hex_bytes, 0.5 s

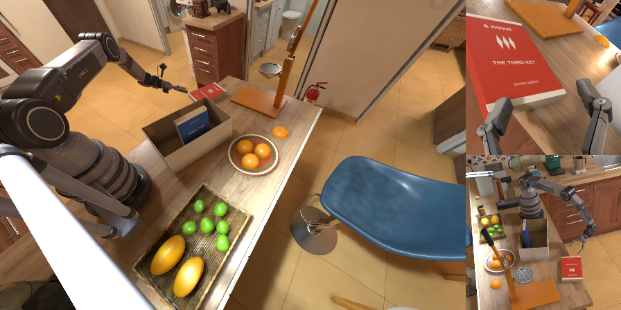R -257 486 762, 96 29 -2, 18 -66 -73, 66. Camera 555, 0 82 57, 100 0 0

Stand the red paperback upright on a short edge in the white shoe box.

72972472A768A1A3FB495
